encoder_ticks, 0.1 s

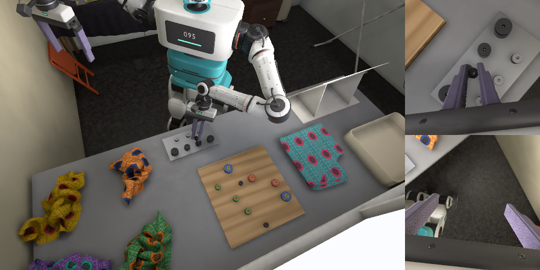R joints -12 131 32 96 -49 98 -155, 385 -356 424, 0 0 -100, 0 -100 0, 128. L joints 77 34 -108 135 -139 88 108, 355 114 64, 41 1 -91, 2 -100 0, 19. Torso joints 383. Base. Camera 858 283 954, -50 -14 -85, -34 94 5
1907,3536,2411,3144,1496,3162,290,128,2919,2439,817,3585,461,3046,3279,19,383,0,0,2048

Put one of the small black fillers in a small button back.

1907,3536,2411,3143,1496,3162,290,128,2894,2338,812,3583,454,3103,3342,12,382,0,0,2048
